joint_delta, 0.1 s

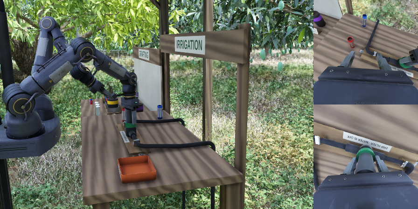R joints -25 62 2 70 -23 59 14, 543 36 95, 1 0 -100, -44 90 0, 57. L joints -8 12 4 139 -112 42 -55, 436 238 201, 69 26 -67, 36 -93 0, 68. Torso joints 551. Base. Camera 428 -1528 515, 16 96 -21, 99 -17 -3

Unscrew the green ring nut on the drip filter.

R537501566503438521236490 L500501500501499501502500 B500500500
